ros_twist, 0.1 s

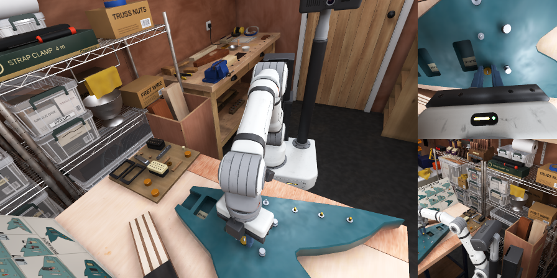R 635 -14 62, 0 0 -100, 34 94 0, 17. Base. Camera 877 42 561, -72 -32 -61, -31 94 -13

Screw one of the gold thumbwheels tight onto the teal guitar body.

twist: {linear: {x: 0.011, y: 0.012, z: -0.001}, angular: {x: -0.02, y: -0.05, z: -2.21}}
gripper: {position: 0.000}
cmd_vel: {linear: {x: 0.000, y: 0.000}, angular: {z: 0.00}}
